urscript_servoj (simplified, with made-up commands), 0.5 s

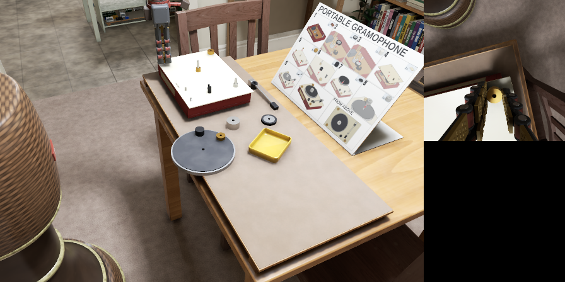R joints -26 30 33 78 0 39 -142, 595 272 116, 0 0 -100, 22 98 0, 23. Torso joints 254. Base. Camera 294 -765 658, 32 69 -65, 91 -42 0
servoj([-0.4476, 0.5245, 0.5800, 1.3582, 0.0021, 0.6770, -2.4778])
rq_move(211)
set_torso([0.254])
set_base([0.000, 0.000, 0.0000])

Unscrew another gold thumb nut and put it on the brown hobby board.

servoj([-0.4415, 0.4986, 0.5673, 1.3662, 0.0041, 0.7036, -2.4237])
rq_move(220)
set_base([0.000, 0.000, 0.0003])
